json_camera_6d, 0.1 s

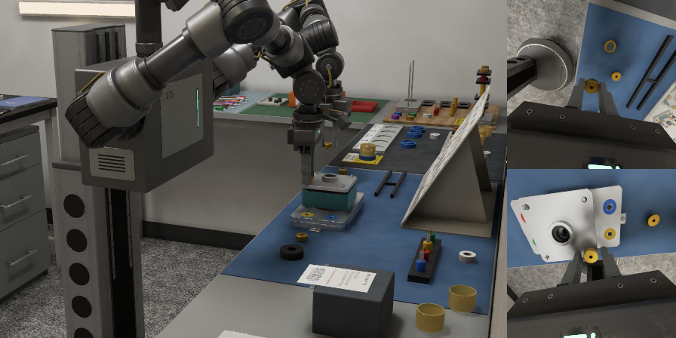R 124 17 1634, 1 96 27, -23 27 -93, 35. L 201 -71 1925, 0 96 27, 94 9 -33, 25. Base. Camera 566, 0 -96 -28
{"right": {"position": [0.124, 0.017, 1.634], "rotation": [0.972, 0.055, -0.227, -0.234, 0.269, -0.934], "gripper": 0.035}, "left": {"position": [0.201, -0.071, 1.925], "rotation": [0.339, -0.254, 0.906, 0.941, 0.090, -0.327], "gripper": 0.025}, "base": [0.000, 0.000, 0.000]}

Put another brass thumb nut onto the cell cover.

{"right": {"position": [0.124, 0.017, 1.634], "rotation": [0.994, 0.019, -0.103, -0.105, 0.275, -0.956], "gripper": 0.022}, "left": {"position": [0.201, -0.071, 1.926], "rotation": [0.339, -0.253, 0.906, 0.941, 0.089, -0.327], "gripper": 0.020}, "base": [0.000, 0.000, 0.000]}
